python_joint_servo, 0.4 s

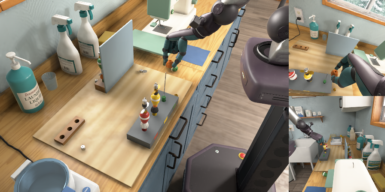R joints 13 5 29 145 60 -18 -13, 400 72 1087, 17 30 -94, 87 -50 0, 10, tips 15 29 125, 15 63 126, 6 44 66, -10 41 59, -21 40 53. Torso joints 814. Base. Camera 338 780 1608, 15 -70 -70, -98 -22 0
arm.servo_j([0.219, 0.093, 0.498, 2.528, 1.048, -0.321, -0.224])
arm.gripper.move(0.010)
arm.move_thumb(0.015, 0.029, 0.125)
arm.move_index(0.015, 0.063, 0.126)
arm.move_middle(0.006, 0.044, 0.066)
arm.move_ring(-0.010, 0.041, 0.059)
arm.move_little(-0.021, 0.040, 0.053)
torso.move(0.814)
base.move(0.000, 0.000, 0.000)

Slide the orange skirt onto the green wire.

arm.servo_j([0.166, 0.140, 0.520, 2.500, 1.133, -0.380, -0.261])
arm.gripper.move(0.000)
arm.move_thumb(0.016, 0.037, 0.123)
arm.move_index(0.016, 0.055, 0.124)
